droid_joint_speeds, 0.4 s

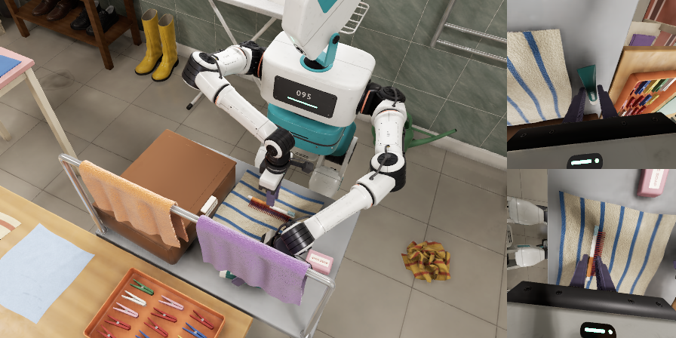R joints 117 5 -108 89 -62 77 -14, 418 32 59, 0 0 -100, 100 0 0, 19. L joints 100 15 -110 49 -52 58 -56, 674 50 36, 22 -46 -86, 97 20 14, 30. Torso joints 216. Base. Camera 1050 234 1066, -56 -24 -79, -44 90 4

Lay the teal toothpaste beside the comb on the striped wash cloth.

[0.25, 0.39, -0.01, 0.75, 0.04, -0.12, 0.28, 0.75, 0.37, 0.39, -0.21, 0.94, -0.03, -0.24, 0.42, 0.78, 0.000, 0.000, 0.000, 0.000]
